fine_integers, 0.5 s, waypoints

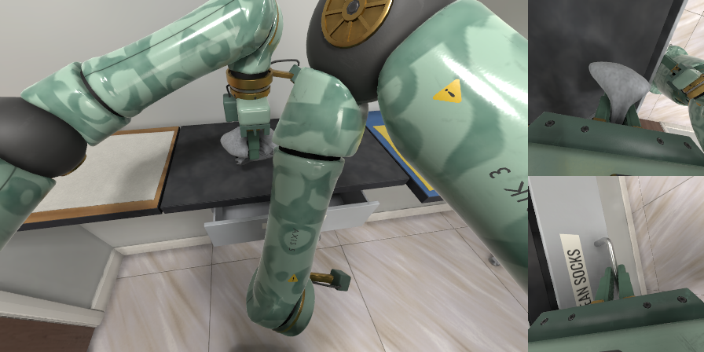R 405 -113 743, 59 -36 -72, -78 -1 -63, 10. L 538 -31 930, 0 0 -100, -100 -1 0, 17. Base. Head -8 48. Camera 234 -11 1186, 66 -9 -74, -14 -99 0
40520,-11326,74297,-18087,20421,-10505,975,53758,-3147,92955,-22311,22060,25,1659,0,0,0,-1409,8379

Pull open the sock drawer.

40050,-11439,74351,-18167,20459,-10493,0,53615,-3166,93010,-22293,22023,-13,816,-8869,-41,-13,-1403,8381
